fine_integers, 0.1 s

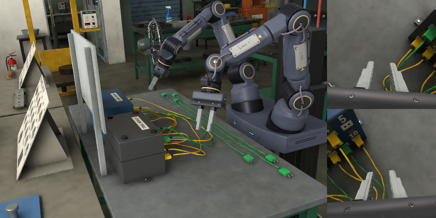R 527 -262 995, 43 -26 -86, -52 -85 -1, 29. L 534 282 986, 38 32 -87, 64 -77 0, 29. Camera 1033 1238 1456, -33 -88 -35, -93 37 -6
52746,-26235,99511,28013,-7906,7601,2889,53432,28196,98570,-27072,-9789,-7212,2877

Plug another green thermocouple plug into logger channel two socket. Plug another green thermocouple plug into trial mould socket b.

49918,-30858,98638,26894,-10153,7177,2889,50309,29184,97696,-26082,-11519,-6944,2877
